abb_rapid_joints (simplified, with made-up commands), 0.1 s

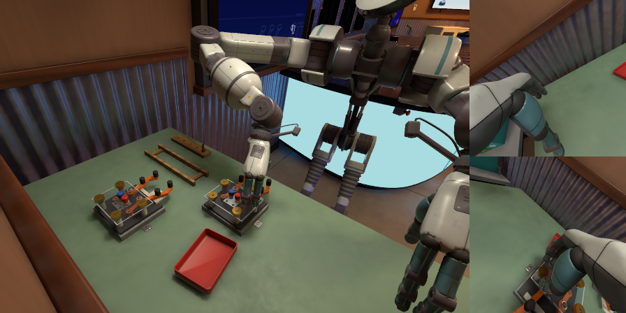R joints 121 53 -112 123 46 -57 74, 672 -144 97, 4 1 -100, 98 21 4, 41, tips 21 27 153, 34 88 154, 9 89 154. L joints 84 40 -42 102 46 -93 39, 811 219 241, 1 0 -100, -100 0 -1, 119, tips 21 14 152, 30 -130 154, 6 -130 154. Torso joints 480. Base. Camera 1167 81 600, -70 -43 -56, -55 84 4
T_ROB_R: MoveAbsJ [121.3,53.3,-112.3,122.9,46.4,-57.1,73.9], v10, fine, tool0;
T_ROB_R: g_MoveTo 40.6;
T_ROB_R: Set_thumb [21.4,27.4,153.1];
T_ROB_R: Set_index [33.6,88.3,154.2];
T_ROB_R: Set_middle [9.2,88.6,154.3];
T_ROB_L: MoveAbsJ [84.3,40.1,-42.0,101.7,45.6,-92.8,39.3], v10, fine, tool0;
T_ROB_L: g_MoveTo 119.0;
T_ROB_L: Set_thumb [21.4,13.5,151.9];
T_ROB_L: Set_index [29.9,-129.6,153.6];
T_ROB_L: Set_middle [5.8,-130.2,154.5];
Set_torso [480.1];
Set_base [0.0,0.0,0.0];

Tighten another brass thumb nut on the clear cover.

T_ROB_R: MoveAbsJ [120.3,53.7,-112.3,122.6,45.6,-55.8,73.8], v40, fine, tool0;
T_ROB_R: g_MoveTo 37.1;
T_ROB_R: Set_thumb [21.4,30.4,153.2];
T_ROB_R: Set_index [33.6,85.8,154.2];
T_ROB_R: Set_middle [9.2,85.6,154.3];
T_ROB_L: MoveAbsJ [84.4,40.1,-42.0,101.7,45.6,-92.9,39.3], v10, fine, tool0;
T_ROB_L: Set_middle [5.8,-130.1,154.5];
Set_base [0.2,0.1,0.0];
